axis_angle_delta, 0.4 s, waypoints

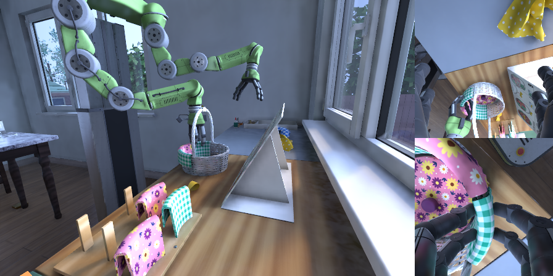R 363 118 82, 5 -3 -100, -79 62 -6, 15, tips 18 -15 146, 18 16 146, -18 16 146, -18 -16 146. L 504 418 281, -5 -26 -97, 98 -18 0, 126, tips 18 74 147, 18 -74 147, -18 -74 147, -18 74 147. Base. Camera 871 -619 328, -51 83 -24, 86 51 -4

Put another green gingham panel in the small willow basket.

right position: 0.0 -0.1 -0.2; gripper: 1.7; thumb: 0.0 -0.1 0.0; index: 0.0 0.1 0.0; middle: 0.0 0.1 0.0; ring: 0.0 -0.1 0.0
left position: 0.0 0.0 0.0
base: 0.0 0.0 0.0
